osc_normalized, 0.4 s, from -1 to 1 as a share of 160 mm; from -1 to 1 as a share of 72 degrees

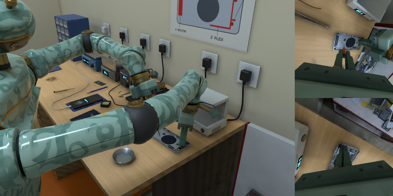R 640 -26 15, -14 -6 -99, -47 -87 12, 2. L 566 80 79, 19 -42 -89, 37 -81 46, 10. Base. Camera 346 -630 529, 24 85 -46, 96 -28 -2

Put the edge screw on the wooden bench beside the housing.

[0.000, 0.000, 0.000, 0.000, 0.000, 0.000, 0.90, -0.004, 0.000, -0.020, 0.000, 0.000, 0.000, 1.00, 0.000, 0.000, 0.000]
